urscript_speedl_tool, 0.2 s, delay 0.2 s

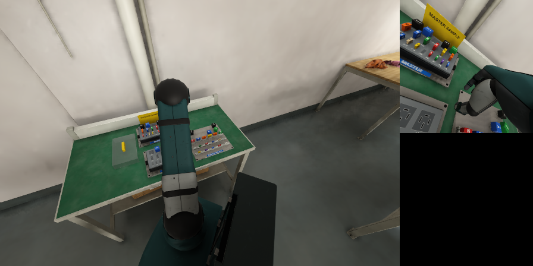R -137 715 701, 0 100 0, -13 0 99, 23, tips 15 21 124, 15 74 125, 7 44 74. Base. Head -68 46. Camera 1618, 0 72 69, 100 0 0

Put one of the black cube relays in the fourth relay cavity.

speedl(in_tool([-0.123, 0.094, 0.061, 0.00, 0.02, 0.23]), a=5)
rq_move(194)
set_thumb([0.000, 0.000, 0.000])
set_index([0.000, 0.000, 0.000])
set_middle([0.000, 0.000, 0.000])
set_base([0.000, 0.000, 0.00])
set_head([0.00, 0.00])
